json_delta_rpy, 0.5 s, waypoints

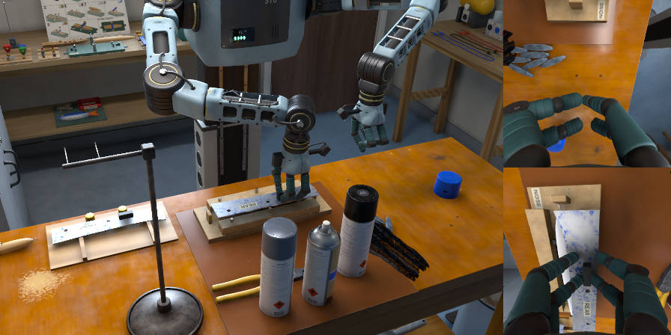R 467 -46 88, -7 -3 -100, 100 0 -7, 22, tips 19 -19 131, 19 19 131, -19 11 130, -19 -12 130. L 401 199 130, 0 0 -100, -100 0 0, 0, tips 1 0 132, 19 -13 106, -19 -13 105, -19 13 106. Base. Camera 1375 -523 824, -77 32 -55, 37 93 2

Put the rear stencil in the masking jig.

{"right": {"position": {"x": 0.7, "y": 8.1, "z": -9.6}, "rotation": {"roll": 0.3, "pitch": -0.3, "yaw": 0.0}, "index": {"index_x": 0.0, "index_y": 0.0, "index_z": 0.3}, "middle": {"middle_x": 0.0, "middle_y": -12.3, "middle_z": -5.8}, "ring": {"ring_x": 0.0, "ring_y": 12.8, "ring_z": -6.0}}, "left": {"position": {"x": -0.3, "y": -0.5, "z": 0.2}, "thumb": {"thumb_x": -0.2, "thumb_y": -0.4, "thumb_z": -0.2}, "index": {"index_x": 0.0, "index_y": 0.2, "index_z": -0.2}, "middle": {"middle_x": 0.0, "middle_y": 0.0, "middle_z": 0.6}, "ring": {"ring_x": 0.0, "ring_y": -0.1, "ring_z": 0.3}}, "base": {"forward": -0.1, "left": -0.2, "turn_left": 0.0}}
